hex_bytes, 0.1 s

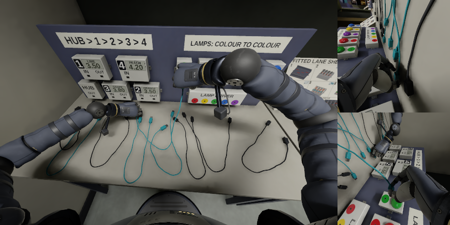R 55 255 372, 6 67 74, -100 0 7, 4, tips 15 34 124, 16 60 125, 6 45 62, -10 43 56, -22 41 51. L -189 490 451, 6 67 74, -100 0 9, 16, tips 15 -24 124, 16 -68 125, 7 -43 70, -10 -41 60, -22 -40 54. Base. Head 0 48. Camera 1325, 0 74 67, 100 0 0

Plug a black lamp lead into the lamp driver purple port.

800800800800800800FFF8008008008008008008008008008008008008008008007ED8017F2800800800D30800800800800800800800800800800800800800800800800800800800800
